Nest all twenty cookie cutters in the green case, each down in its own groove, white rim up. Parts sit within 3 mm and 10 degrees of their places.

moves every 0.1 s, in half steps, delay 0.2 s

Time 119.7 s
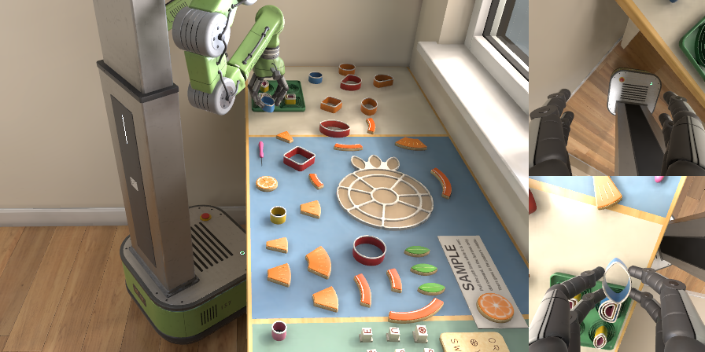C537 R506693606500600500404500472032t518476646i518524646m482524646r482477646e475656544 L457692664500600500570500428126t518574647i518426647m482426647r482574647e395651623

R493498609502512500500
R493498601502512500500
R494498589502514500500
R495498575502514500500
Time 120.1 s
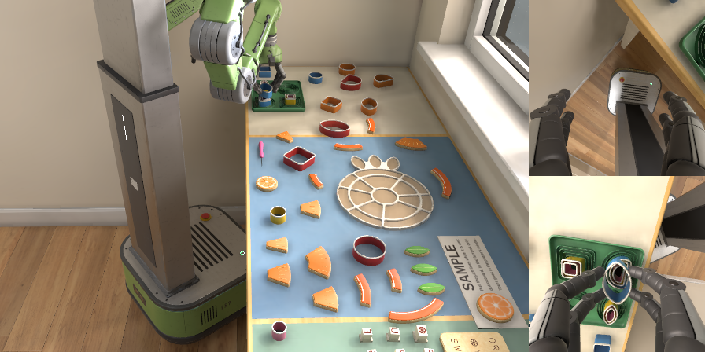C537 R505693629500600499402500481032t518476646i518524646m482524646r482477646e484657563 L457692664500600500570500428126t518574647i518426647m482426647r482574647e395651623

R498498561502512500500
R498500545502512500500
R499500531502512500500
R499502520502510500500
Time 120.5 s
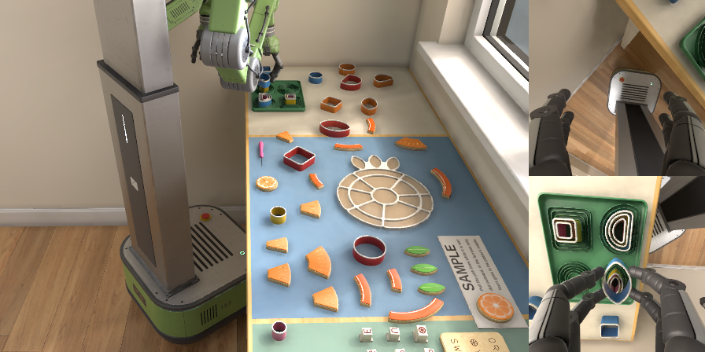C537 R504693644500600499400500490032t518476646i518524646m482524646r482477646e487657575 L457692664500600500570500428126t518574647i518426647m482426647r482574647e395651623

R499504512502506500500
R499506506502504500500
R500504502
Rm500498500
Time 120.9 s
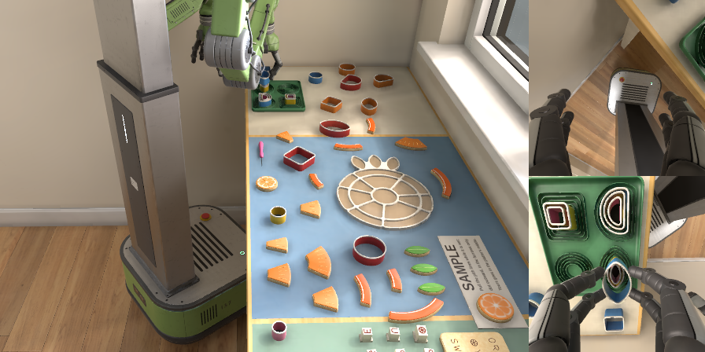C537 R503693648499600500400499496032t518476646i518524646m482524646r482477646e488658578 L457693664500600500570500428126t518574647i518426647m482426647r482574647e395651623

hold
hold
hold
hold
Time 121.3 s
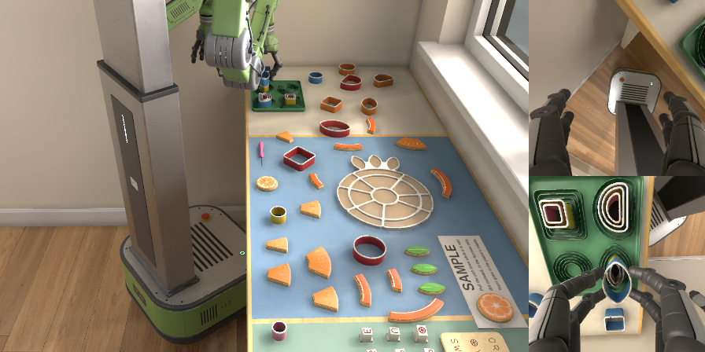C537 R503694649499600500400499497032t518476646i518524646m482525646r482477646e488659578 L457693664500600500570500428126t518574647i518426647m482426647r482574647e395651623

R503502497500502498500
R505504495498504498500
R503508497
R500514498e498504498
R500522498e497506493
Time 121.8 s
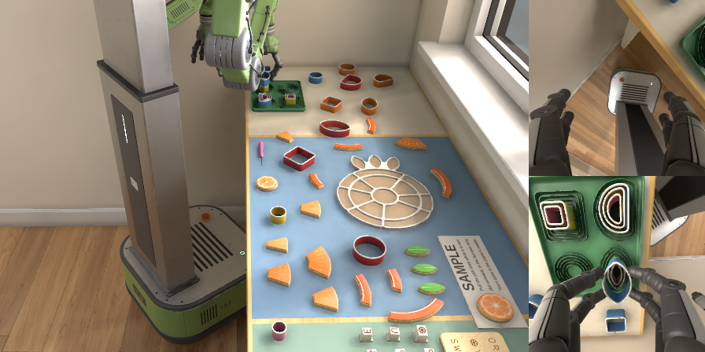C537 R504695648500600500400500499032t518476646i518524646m482525646r482477646e488659578 L457692664500600500570500428126t518574647i518426647m482426647r482574647e395651623

R500526498e498506491
R500522498
R500516498
R500510500502500500500
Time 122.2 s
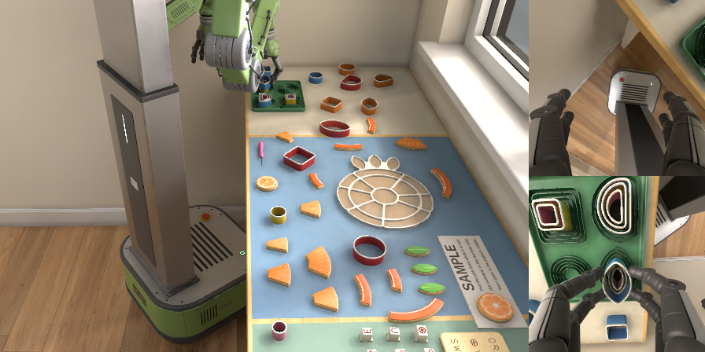C537 R504699648500600500400500499032t518476646i518524646m482525646r482477646e487661577 L457692664500600500570500428126t518574647i518426647m482426647r482574647e395651623

R498506500m500497499
hold
R500500498
Rm500498500
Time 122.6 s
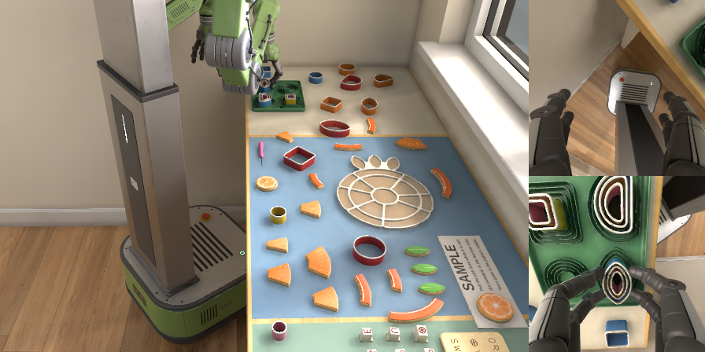C537 R504701648500600500400500499032t518476646i518524646m482524646r482477646e487662577 L457693664500600500570500428126t518574647i518426647m482426647r482574647e395651623

hold
hold
R500502498i500499500m500499500r500501500
R500504498t500499500i500501500m500500499r500499500
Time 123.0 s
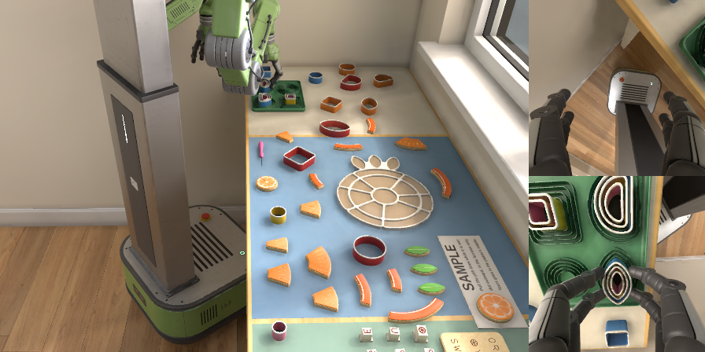C537 R504701648500600500400500499032t518476646i518524646m482525646r482477646e487662576 L457693664500600500570500428126t518574647i518426647m482426647r482574647e395651623

Rt500498500m500501500r500498500
Rt500497500i500502500m500502500r500498500
R500498500t500497500i500503500m500503500r500497500
R500494500t500494500i500506500m500506500r500493500
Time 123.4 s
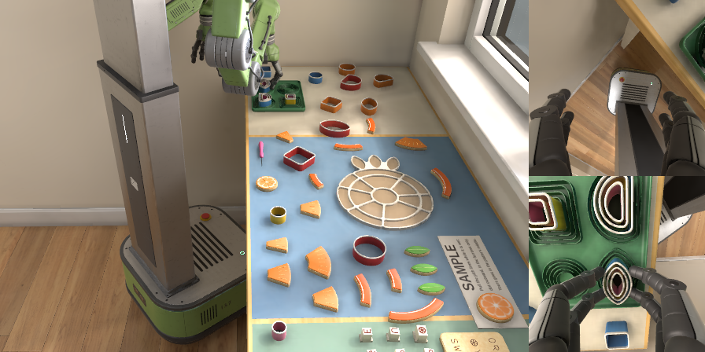C537 R504702648500600500400500499034t518475646i518525646m482526646r482476646e487662576 L457692664500600500570500428126t518574647i518426647m482426647r482574647e395651623

R500482500t500489500i500511500m500511500r500488500e500482502 Le500502500
R500470500t500487500i500514500m500513500r500486500
R498470510r500489500
R499478524m500506500
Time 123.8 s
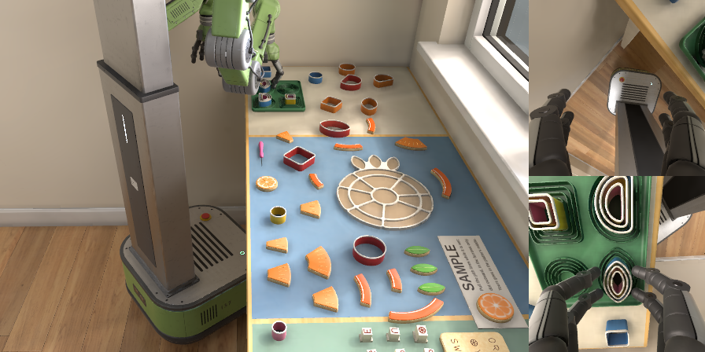C537 R504699648500600500400500499052t518466646i518533646m482534646r482467646e487659577 L457692664500600500569500428126t518574647i518426647m482426647r482574647e396651623

R500482545500498500500
R499488566500496500500
R499494586500496500500
R498498596500496500500
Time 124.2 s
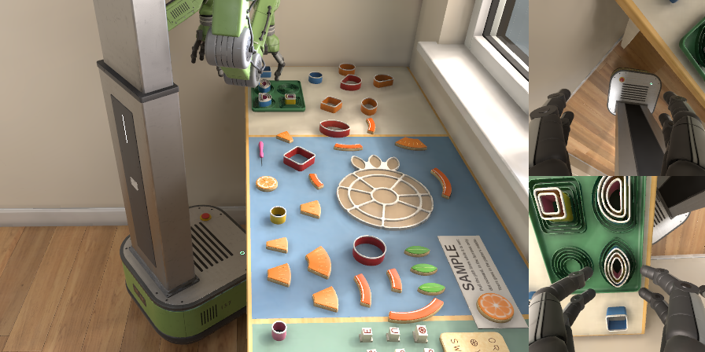C537 R504695655500600500400500498067t518459646i518541646m482541646r482459646e489656586 L457692664500600500570500428126t518574647i518426647m482426647r482574647e395652623

R500502590500496500500
R499508576
R500512553502498500500
R501514533
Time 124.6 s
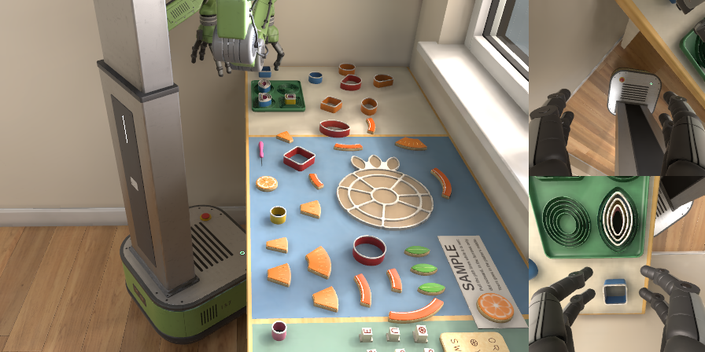C537 R504695674500600498400500495067t518459646i518541646m482541646r482458646e491653603 L457693664500600500570500428126t518574647i518426647m482426647r482574647e395652623

R500512516504498499500
R499508506
hold
hold
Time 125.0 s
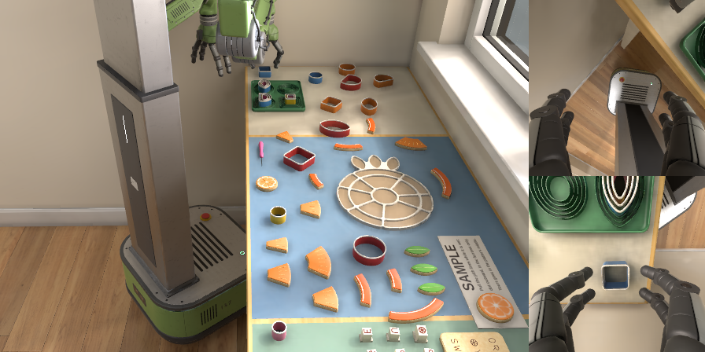C537 R504698681500600499400500494067t518459646i518541646m482541646r482458646e491653607 L457693664500600500570500428126t518574647i518426647m482426647r482574647e395652623

R500498498500500500500
hold
hold
hold
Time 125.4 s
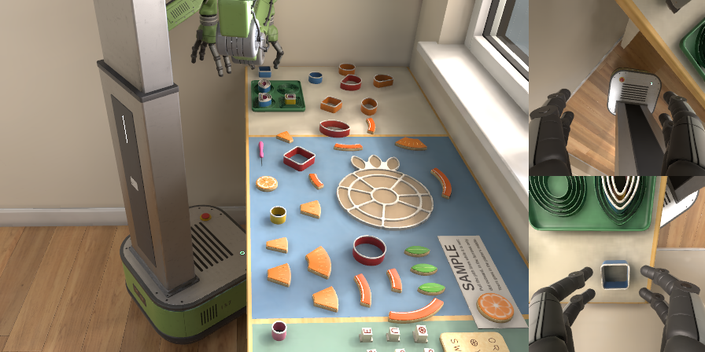C537 R504698681500600500400500494067t518459646i518541646m482541646r482458646e491653607 L457693664500600500570500428126t518574647i518426647m482426647r482574647e396652623

hold
R499498496
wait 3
R501512496t500506500i500494500m500494500r500506500
R501526494t500511500i500489500m500489500r500511500
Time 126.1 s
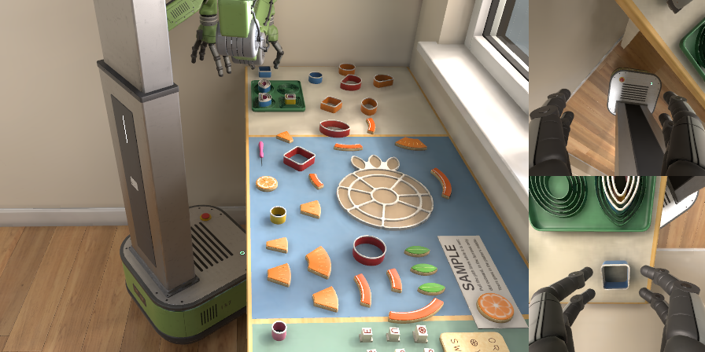C537 R504698681500600500400500494067t518459646i518541646m482541646r482458646e491653607 L457693664500600500570500428126t518574647i518426647m482426647r482574647e396652623

R501524494502502500500t500512500i500488500m500488500r500512500
R501512496t500501500i500498500m500498500r500502500
R500504498500500500500t500502500i500496500m500496500r500504500
Rt500504500i500496500m500496500r500504500
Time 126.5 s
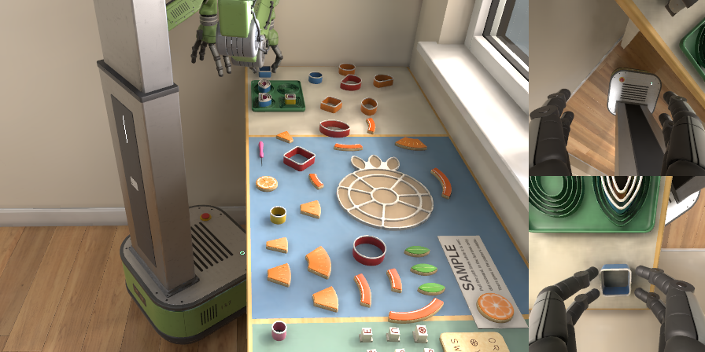C537 R504702680500600500400500495046t518470646i518531646m482531646r482468646e491655606 L457693664500600500570500428126t518574647i518426647m482426647r482574647e396652623

Rt500503500
Rt500502500i500496499m500496499r500504499
hold
R500498498
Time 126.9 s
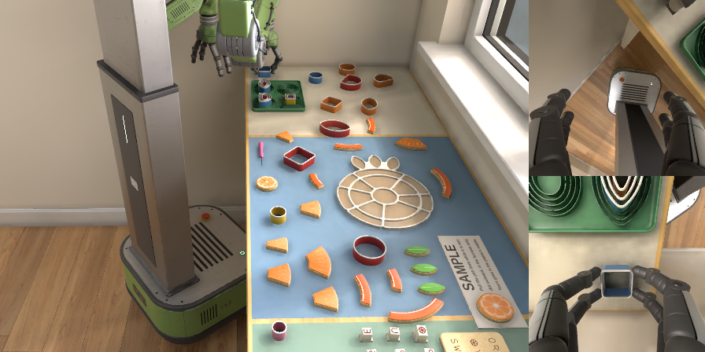C537 R504703680500600500400500494043t518471646i518529647m482529647r482470647e491655606 L457693664500600500570500428126t518574647i518426647m482426647r482574647e396652623

R500494498i500498500m500498500
R500488498
R498476498
R501464496r500503500
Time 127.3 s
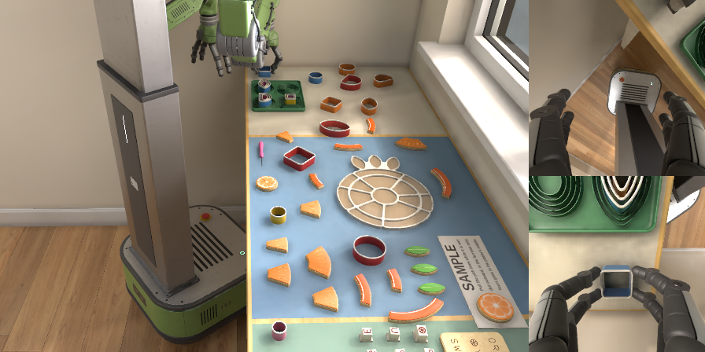C537 R504702680500600500400500494042t518471646i518529646m482529646r482470646e491654606 L457693664500600500570500428126t518574647i518426647m482426647r482574647e396652623

R504462484
R509468469
R518476449
R527484428500502500500
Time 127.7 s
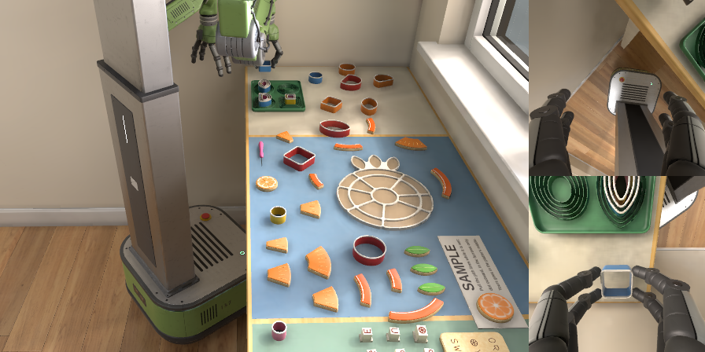C537 R505696679500600500400500494042t518471646i518529646m482529646r482471646e492653604 L457693664500600500570500428126t518574647i518426647m482426647r482574647e396652623

R534492407
R541496392
R543498385
R543500385
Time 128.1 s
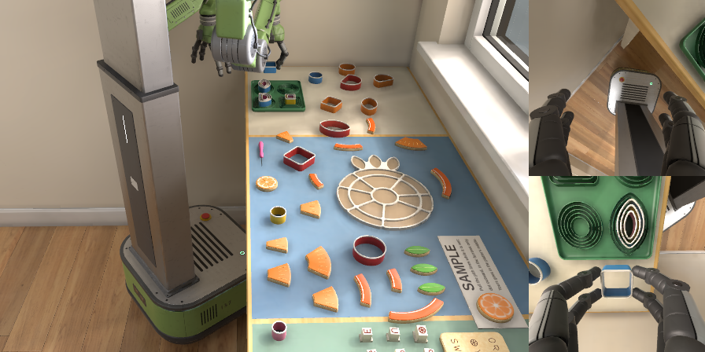C537 R511693663500600501400500495042t518471646i518529646m482529646r482471646e492655589 L457693664500600500570500428126t518574647i518426647m482426647r482574647e396652623

R539502394498502500500
R534502405
R528500422
R523500436
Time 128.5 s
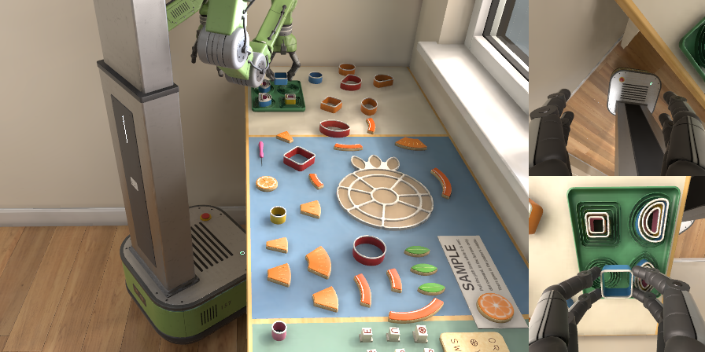C537 R519692640500600501400500496042t518471646i518529646m482529646r482471646e488655572 L457692664500600500570500428126t518574647i518426647m482426647r482574647e396652623

R517502451
R512502464
R509504478498502500500
R506506485
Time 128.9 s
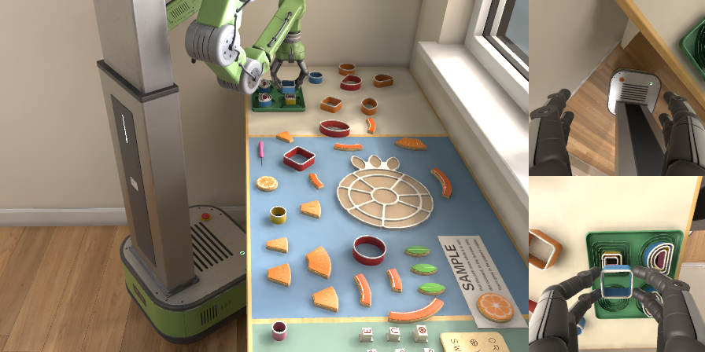C537 R524692628499600501400500496042t518471646i518529646m482529646r482471646e485655565 L457692664500600500570500428126t518574647i518426647m482426647r482574647e396652623

R504506491
R501506496
hold
R500500500
